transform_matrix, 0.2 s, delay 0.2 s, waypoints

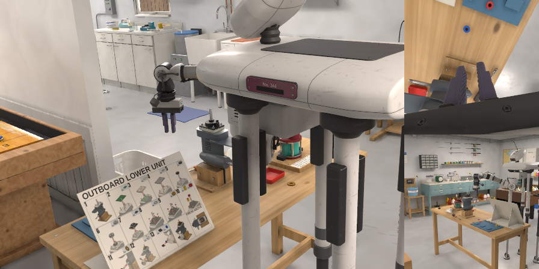R 755 -78 302, 0 -1 -100, 83 56 0, 17. Base. Camera -610 892 858, 73 -60 -33, -65 -75 -7
matrix: -0.564 0.826 0.005 0.755 0.826 0.564 -0.006 -0.078 -0.008 0.001 -1.000 0.302; gripper: 0.017
base: 0.000 0.000 0.000

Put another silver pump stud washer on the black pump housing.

matrix: -0.490 0.872 0.003 0.740 0.872 0.490 0.006 0.023 0.004 0.005 -1.000 0.231
